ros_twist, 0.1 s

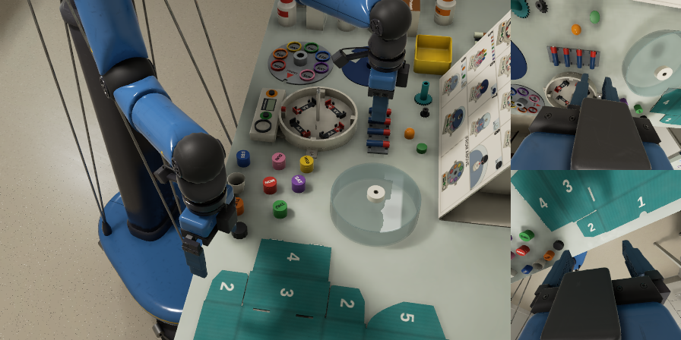R 411 -442 144, 0 0 -100, 0 -100 0, 94. L 549 10 125, 0 0 -100, 22 -98 0, 28. Base. Camera 830 -1006 1113, -33 58 -75, 89 45 -5

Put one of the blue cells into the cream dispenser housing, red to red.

right_twist: {linear: {x: 0.000, y: 0.000, z: 0.000}, angular: {x: 0.00, y: 0.00, z: 0.00}}
right_gripper: {position: 0.094}
left_twist: {linear: {x: 0.001, y: 0.025, z: -0.158}, angular: {x: 0.01, y: -0.03, z: 0.19}}
left_gripper: {position: 0.028}
cmd_vel: {linear: {x: 0.000, y: 0.000}, angular: {z: 0.00}}
